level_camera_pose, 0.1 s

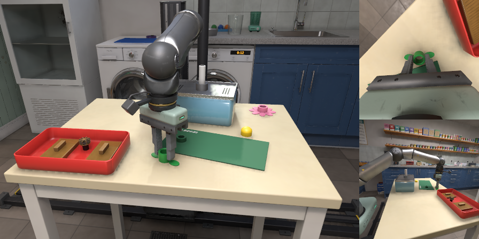R -41 337 552, 0 100 0, -77 0 64, 31. Camera 360, 0 41 91, 100 1 0
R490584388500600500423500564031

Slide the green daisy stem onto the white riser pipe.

R490578389500600500422500562000
